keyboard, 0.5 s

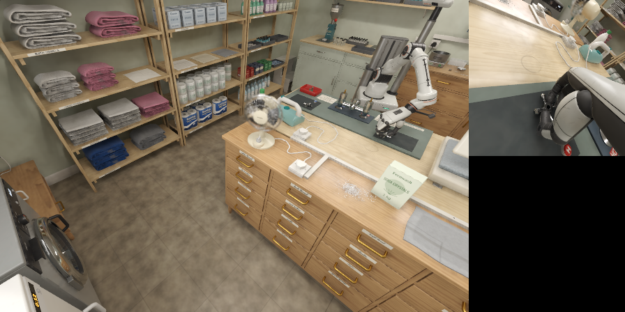R 973 790 1102, 0 100 -1, -100 0 -2, 9, tips 24 45 155, 25 87 157, 9 62 106, -14 57 94, -30 56 84. Base. Camera 1662, 2 66 75, 100 -2 0

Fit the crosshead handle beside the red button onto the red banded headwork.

> a1 r15 w2 x9 thumb 0 10 -3 index 1 -9 -3 middle 0 -1 -10 ring 0 0 -7 little 1 1 -7
